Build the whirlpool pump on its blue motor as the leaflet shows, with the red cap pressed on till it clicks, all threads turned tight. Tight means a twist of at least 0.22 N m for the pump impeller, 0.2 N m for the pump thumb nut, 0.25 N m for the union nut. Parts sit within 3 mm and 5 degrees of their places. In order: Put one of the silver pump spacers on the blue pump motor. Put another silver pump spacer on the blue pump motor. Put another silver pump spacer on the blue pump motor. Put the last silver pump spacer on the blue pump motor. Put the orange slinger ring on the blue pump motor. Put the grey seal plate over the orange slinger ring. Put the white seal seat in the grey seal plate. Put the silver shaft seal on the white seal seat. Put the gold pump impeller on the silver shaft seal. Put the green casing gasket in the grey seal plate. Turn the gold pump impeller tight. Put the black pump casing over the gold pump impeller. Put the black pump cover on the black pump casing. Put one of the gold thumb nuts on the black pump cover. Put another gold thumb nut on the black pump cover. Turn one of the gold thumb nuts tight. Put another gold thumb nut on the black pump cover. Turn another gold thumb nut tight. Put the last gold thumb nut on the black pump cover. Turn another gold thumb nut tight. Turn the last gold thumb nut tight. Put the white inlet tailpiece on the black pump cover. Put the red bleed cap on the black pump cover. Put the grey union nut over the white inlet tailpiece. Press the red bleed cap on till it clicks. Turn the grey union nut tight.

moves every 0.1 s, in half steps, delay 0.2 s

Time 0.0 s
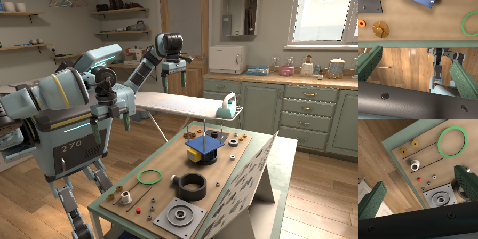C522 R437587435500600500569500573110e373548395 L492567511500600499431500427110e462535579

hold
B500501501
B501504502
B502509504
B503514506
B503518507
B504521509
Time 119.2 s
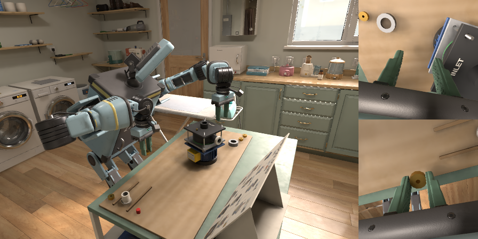C522 R465617461499600499454499411025e407566413 L552609511499600499436499423047e534561586

R585446561502444498500e597468546 L559566544500412498500e513524531
R585446563500446500500e596472552 L559568546500412500500e513526529
R583446564500446500500e591476559 L561566546500410500500e511526525
R583446562500446500500e583478564 L561566544500412498500e510528519
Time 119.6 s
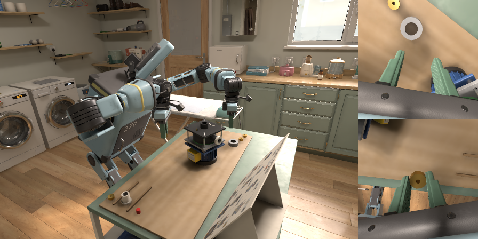C522 R484605476499600500494500400025e429559423 L566624521499600500500500400044e536566592

R581448558500448498500e578482568 L559566542500414498500e510530515
R570460551502454498500e563488562 L550554537500426498497e509524513
R553480541500466500500 L537540528500446498500e505518508
R535502524500476500500 L522522516500466498500
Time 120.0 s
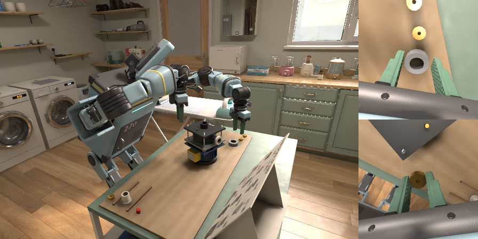C522 R501594489499600500533500406025e446555438 L578638531499600500559500420041e538572595

R517524510500482498500 L509510507
R504528504502488498500
R500514502
R500502500
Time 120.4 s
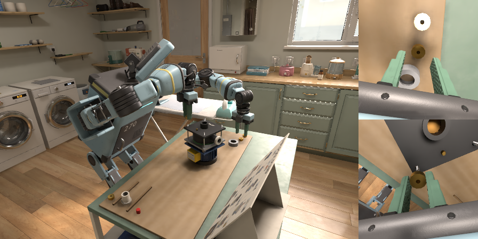C522 R506597492500600500547500412025e451557441 L581641533500600500571500430041e539573596

hold
hold
R498514498 L500520500
R496528498 L500538500
R498528498 L500542502
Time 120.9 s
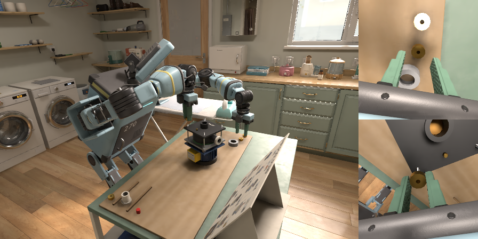C522 R506598492500600500547500412025e451558441 L581641533500600500571500429041e539574596

R500520500 L500534500500500500469
R500518500 L500520500
R500520500
R500512500 L500500500
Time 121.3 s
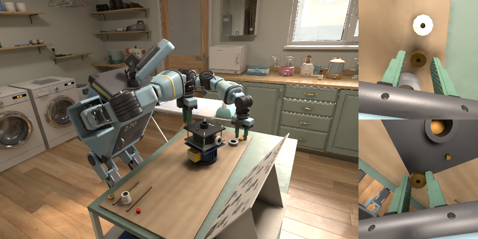C522 R506604492500600500547500412025e451561439 L581649533500600500571500429030e540578596

hold
hold
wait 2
R500504500498548500500e496486504
R500504500498596500500e491472507
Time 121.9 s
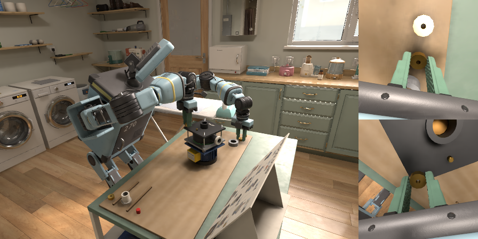C522 R506605492500600500547500412025e451561439 L581650533500600500571500429025e540578596

R500504498500614500500
R500504498500616500500e491474507
R500504498498616500500
R500504498498616500500e491472511
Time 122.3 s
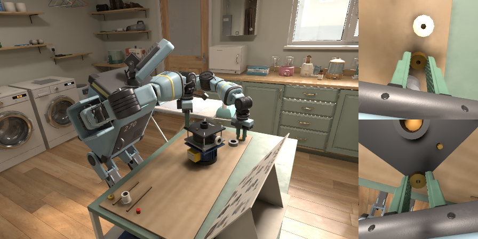C522 R506605493500600500481500402025e449556440 L581650533500600500571500429025e540578596

R500504498500616500500e489468513
R500504496500616502500
R500504496498616502500e490470515
R500504496498616500500
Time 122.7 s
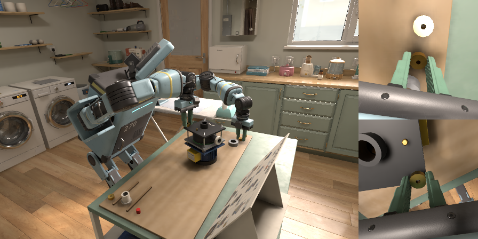C522 R506605493500600500412501452025e447550443 L581650533500600500571500429025e540578596

R498504496498616500500e488468517
R498504496498616502500e488466521
R498504496498616502500
R498504496498616502500e489466525
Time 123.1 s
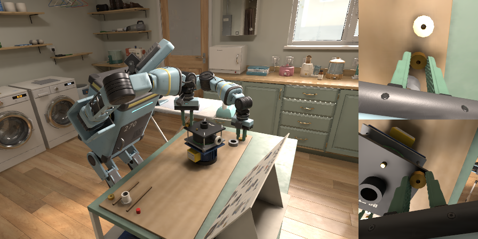C522 R506605493501600500407500536025e445543447 L581650533500600500571500429025e540578596

R496504496498616502500
R496504496498618500500e485464532
R496504496498616502500
R496504496498616502500e488468535
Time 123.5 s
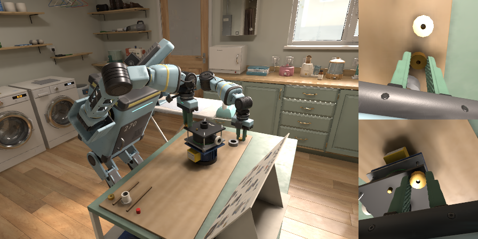C522 R506605493501600500468500595025e442535452 L581650533500600500571500429025e540578596

R496504496500616502500e491476527
R496504496498616502500e497492510
R496504498498616500500e500500500
R496502498500616500500e500500500
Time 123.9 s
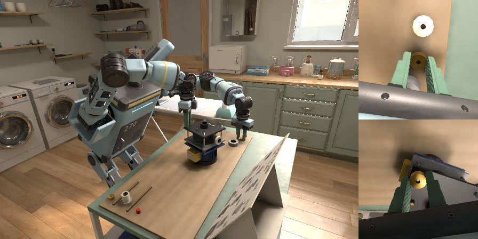C522 R506605492500600500552500585025e440531457 L581650533500600500571500429025e540578596

R496502498500616502500e500500500
R496502498500616502500e502500500
R498502498500616500500e502500500
R498502498500608500500e502502500
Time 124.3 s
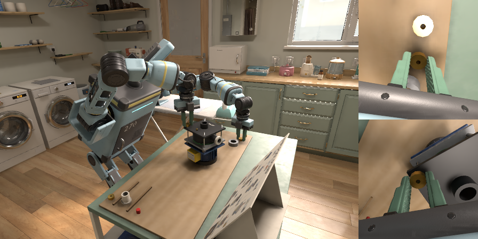C522 R506605492500600500599500514025e440531457 L581650533500600500571500429025e540578596

R498502498500568500500
hold
R498502498498506502500
hold
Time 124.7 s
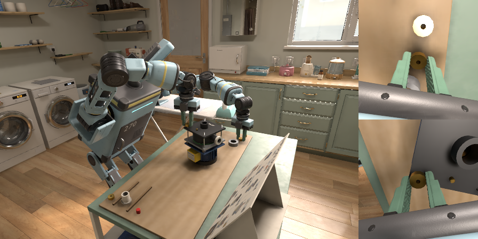C522 R506605492500600500589500454025e440531457 L581650533500600500571500429025e540578596

R498502498500500500500
hold
hold
R498504500500452502510e519548450
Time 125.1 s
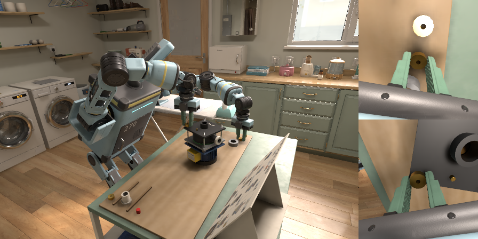C522 R506605492500600500588500453025e440531458 L581650533500600500571500429025e540578596

R498502500500406502500e528576427
R500502498500392500500
R500498500500390500500
R500498502500388500500e512532479
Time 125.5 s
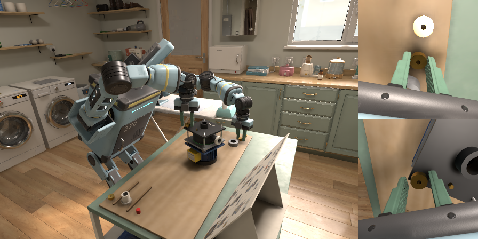C522 R506606492500600500600500496035e444542447 L581650533500600500571500429025e540578596

R502500500500390500500
R500502500500390502500e510528485
R500502500500390502500
R500500502502390500500e509526487
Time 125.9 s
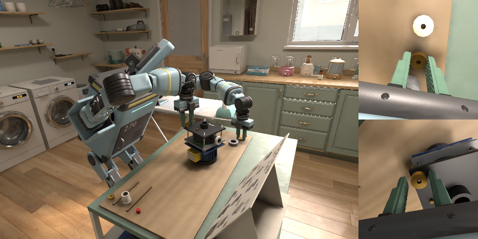C522 R506606492500600499569500572035e447549443 L581650533500600500571500429025e540578596

R500500500502390500500
R500500500500390500500
R500500500500390500500e510522495
R500500500500390500500
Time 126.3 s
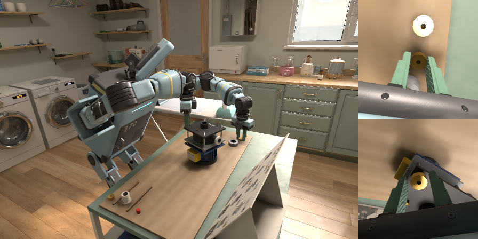C522 R506606492500600500492500600035e449555440 L581650533500600500571500429025e540578596

R500500500500390500500
R500500500500390500500e510522497
R500500500498390500500
R500500502500388500500
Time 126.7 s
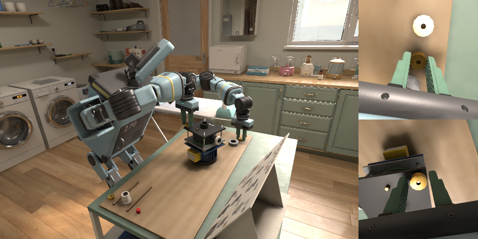C522 R506606492500600500420500560035e451560439 L581650533500600500571500429025e540578596

R500500502500390500500e508520497
R500500500500390500500
R500500500500390500500e508520499
R500502500500390500500
